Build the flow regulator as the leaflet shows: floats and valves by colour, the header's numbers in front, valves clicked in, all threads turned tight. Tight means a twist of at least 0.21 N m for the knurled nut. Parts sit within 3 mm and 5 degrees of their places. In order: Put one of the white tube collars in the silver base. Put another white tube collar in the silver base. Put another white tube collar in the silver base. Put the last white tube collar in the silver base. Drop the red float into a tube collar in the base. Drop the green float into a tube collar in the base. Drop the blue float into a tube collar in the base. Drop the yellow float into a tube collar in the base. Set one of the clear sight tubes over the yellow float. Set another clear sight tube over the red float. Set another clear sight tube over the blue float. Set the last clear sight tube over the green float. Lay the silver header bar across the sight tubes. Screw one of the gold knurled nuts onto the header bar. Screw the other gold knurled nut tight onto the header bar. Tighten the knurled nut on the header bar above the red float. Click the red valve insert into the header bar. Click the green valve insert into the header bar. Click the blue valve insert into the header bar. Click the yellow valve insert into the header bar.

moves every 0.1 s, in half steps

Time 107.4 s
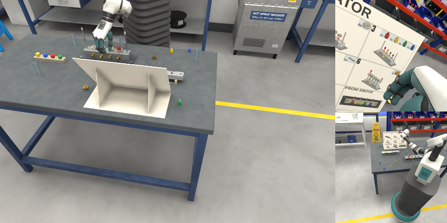C545 R427651503501600501446502416023t515528625i523566626m506565626r490540566l478539559e422629600

B547528524
B548529524
B549529525
B549530526
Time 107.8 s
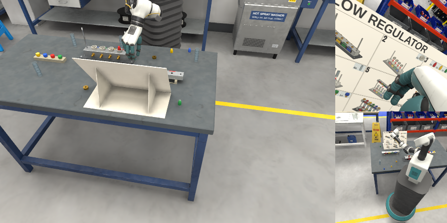C545 R465651492501600502453502412023t515528625i523566626m506565626r490540566l478539559e451629589

B550530526
B550530525
B550530525
B548529525
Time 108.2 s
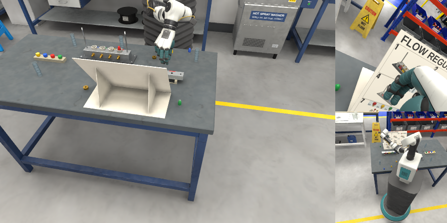C545 R504651484501600502460502409023t515528625i523566626m506565626r490540566l478539559e483629580

B546527524
B544526522
B542525521
B539523520
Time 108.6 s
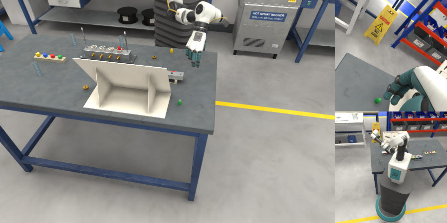C545 R538651480501600502466502406023t515528625i523566626m506565626r490540566l478539559e511629573

B536521519
B533520517
B529518515
B525515513
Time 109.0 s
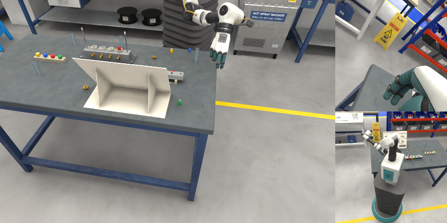C545 R564651478501600502470502404023t515528625i523566626m506565626r490540566l478539559e533629570

B521512511
B517509508
B512507506
B508504504
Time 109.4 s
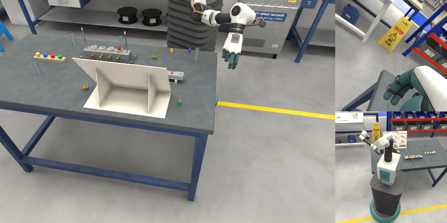C545 R576651478501600502473502404023t515528625i523566626m506565626r490540566l478539559e545629569

hold
hold
hold
hold
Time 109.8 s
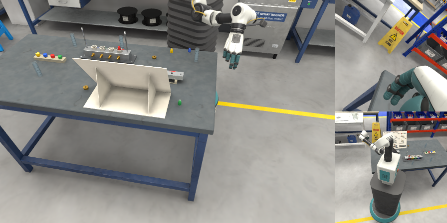C545 R576651477501600502473502404023t515528625i523566626m506565626r490540566l478539559e546629568

hold
hold
hold
R498494504
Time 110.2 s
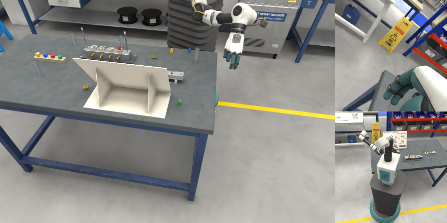C545 R577651478501600502473502404023t515528625i523566626m506565626r490540566l478539559e547629568

Re498504495
Re501508494
Re504512493
Re505512491
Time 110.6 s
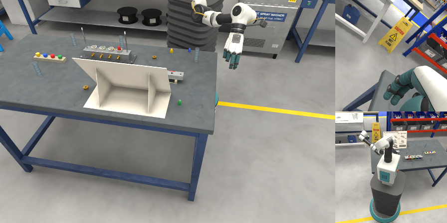C545 R576651478501600502473502404023t515528625i523566626m506565626r490540566l478539559e547630568

Re503516490
Re504520489
R498492504e507522488
Re507522488
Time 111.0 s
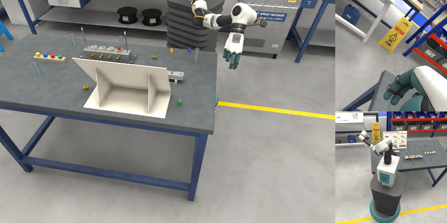C545 R576651478501600502473502404023t515528625i523566626m506565626r490540566l478539559e547635566

Re508522486
Re509524487
Re510526485
Re510526485
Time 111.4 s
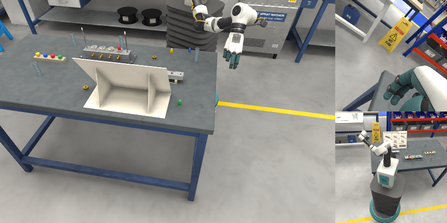C545 R576651478501600502473502404023t515528625i523566626m506565626r490540566l478539559e549640564

Re510524485
Re512522486
Re512522486
Re512522486
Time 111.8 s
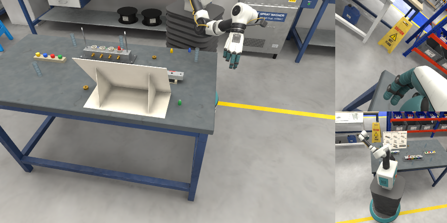C545 R576651478501600502473502404023t515528625i523566626m506565626r490540566l478539559e552645561

Re512522486
Re513522484
Re515522485
Re515522485
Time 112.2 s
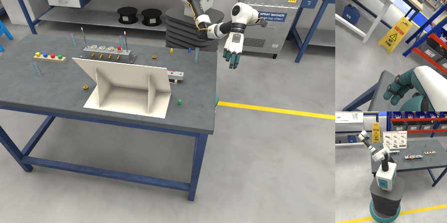C545 R576651478501600502473502404023t515528625i523566626m506565626r490540566l478539559e554650559

Re515520485
Re515520485
Re513516489
R500498504e510514490
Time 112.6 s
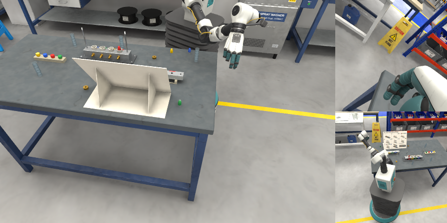C545 R576651478501600502473502404023t515528625i523566626m506565626r490540566l478539559e558654556

R501498503e508508493
Re506508494
hold
hold
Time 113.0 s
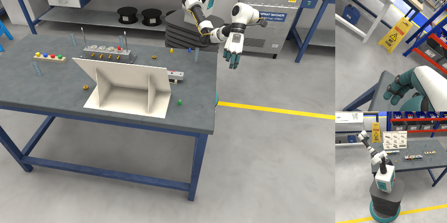C545 R576651477501600502473502404023t515528625i523566626m506565626r490540566l478539559e559656555

hold
hold
hold
R481508497500506500500
R458518489500512500500
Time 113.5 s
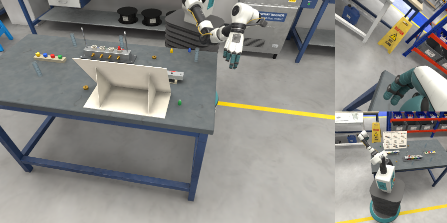C545 R576651477501600502473502404023t515528625i523566626m506565626r490540566l478539559e558656555

R432526474500522500500
R415530463500532500500
R407536461497538501500
R407542465497540501500
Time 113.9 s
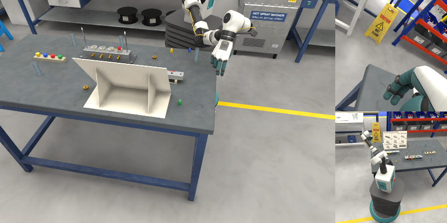C545 R560658470501600502454502411023t515528625i523566626m506565626r490540566l478539559e549656553

R409550475499540502500
R411554483499540502500
R411560488499540502500
R411562492499540502500
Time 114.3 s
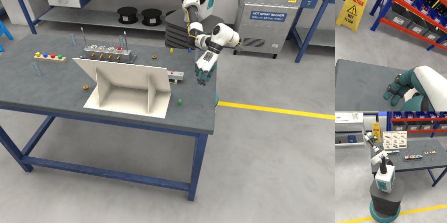C545 R542669466501600501431501427023t515528625i523566626m506565626r490540566l478539559e540658553

R410568494499538502500
R411570497497538501500
R411572499499536502500
R418566501499530502500
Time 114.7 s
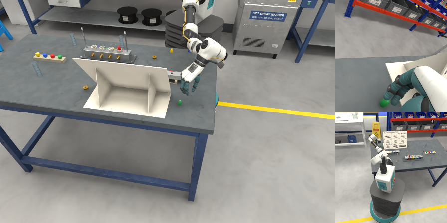C545 R525683464500600500415500447023t515528625i523566626m506565626r490540566l478539559e531660554

R437554502500522500500
R455536503499514502500
R477518504
R492504507500502500500
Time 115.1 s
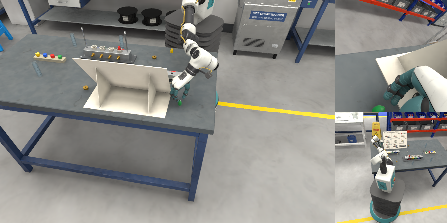C545 R515692463500600500410500457023t515528625i523566626m506565626r490540566l478539559e528661554

hold
hold
R500496504
hold
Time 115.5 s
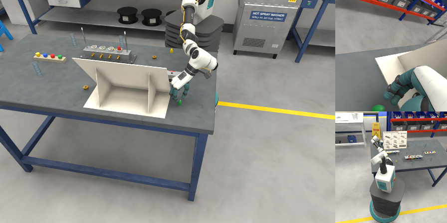C545 R515692464500600500410500457023t515528625i523566626m506565626r490540566l478539559e528661554

hold
R501508503
R500518500499500502500
R500526500
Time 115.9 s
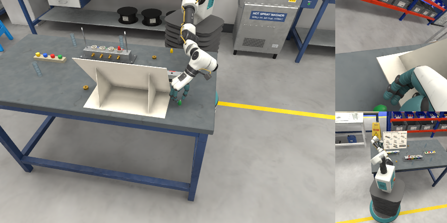C545 R515694463500600500410500457023t515528625i523566626m506565626r490540566l478539559e529661554

R499524502
R498516504
R499508506
R499502506498500499500
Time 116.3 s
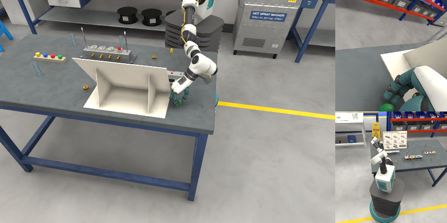C545 R515698463499600500410500457023t515528625i523566626m506565626r490540566l478539559e530662554

hold
hold
R500494504t500506500i500494500m501494500
hold
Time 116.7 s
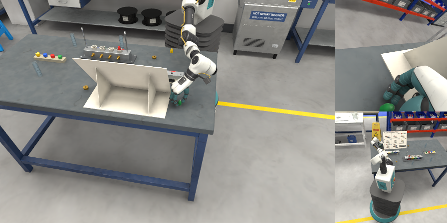C545 R515699463500600500410500457021t515529625i523565626m506564626r490540566l478539559e529663555

Rt500506500i500493500m500494500
Rt500501499i500493499m500498499
hold
Rt501507498i500498499m500496498
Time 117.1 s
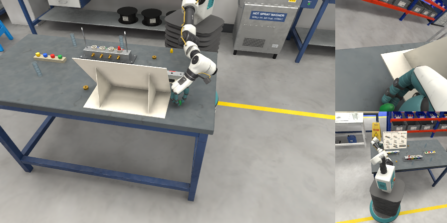C545 R515699463500600500410500457013t514530625i524557626m507560626r490540566l478539559e529663555

Rt502513497i499498499m500495498r500500498l501500498
Rr500500497
Rt501510497i499496498l501500497
R500488504t500509498r500500497
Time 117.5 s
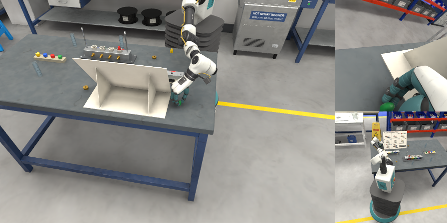C545 R515699463500600500410500457011t515533624i524559626m507560626r491540563l479539557e529663555

R500480504m499494498r500500497l500500497
R499466506
R499458506i499496499r499500497l500501498
R497468505t501510497m500495498l500501498
